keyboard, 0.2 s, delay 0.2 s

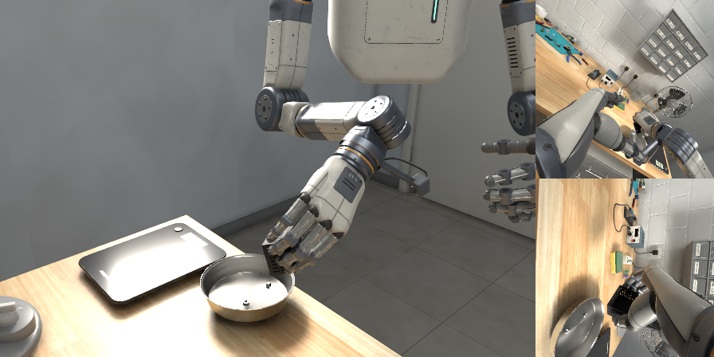R 32 368 591, -67 74 10, -12 2 -99, 47, tips 14 14 124, 20 78 125, 4 75 126, -12 73 122, -27 73 109. L 279 235 574, -92 22 33, 33 -5 94, 96, tips 15 12 123, 21 -106 124, 4 -106 125, -13 -107 122, -28 -104 102. Camera 506, 0 40 92, 100 1 0

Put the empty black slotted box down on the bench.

R> d7 f5 s5 k4 e2 l7 x15
